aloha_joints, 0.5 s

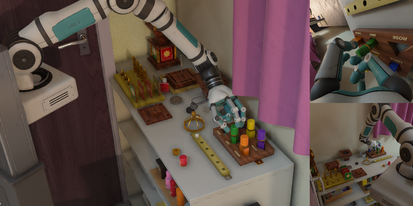R joints 30 63 80 113 -53 -156, 519 -472 87, -27 -69 -67, 96 -15 -23, 31, tips 0 -27 147, -22 7 87, -9 -14 111, -15 22 147, -39 -13 146. Torso joints 766. Base. Camera -594 -1286 1115, 57 61 -55, 69 -72 -8
[0.515, 1.101, 1.402, 1.977, -0.927, -2.718, 0.19, 0.000, -0.027, 0.147, -0.022, 0.007, 0.087, -0.009, -0.014, 0.111, -0.015, 0.022, 0.147, -0.039, -0.013, 0.146, 0.766, 0.000, 0.000, 0.000]

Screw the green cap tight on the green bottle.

[0.588, 0.954, 1.764, 1.238, -0.635, -2.419, 0.21, 0.000, -0.026, 0.147, -0.020, 0.007, 0.093, -0.012, -0.016, 0.105, -0.015, 0.022, 0.147, -0.039, -0.013, 0.146, 0.766, 0.000, 0.000, 0.000]
